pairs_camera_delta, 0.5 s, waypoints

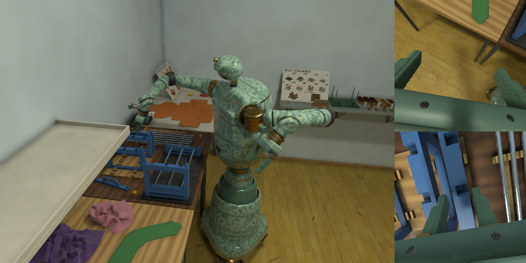R -368 -4 1850, -32 83 47, 14 -45 88, 36. L 228 131 1205, -61 78 15, -17 -31 93, 110. Base. Camera 1004, 2 -89 -46

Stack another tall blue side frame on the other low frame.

R: position x=-8 y=+23 z=+12 rotation rx=+0.2 ry=+0.2 rz=+0.7 | L: position x=-1 y=+0 z=+1 rotation rx=+0.7 ry=+0.0 rz=+0.6
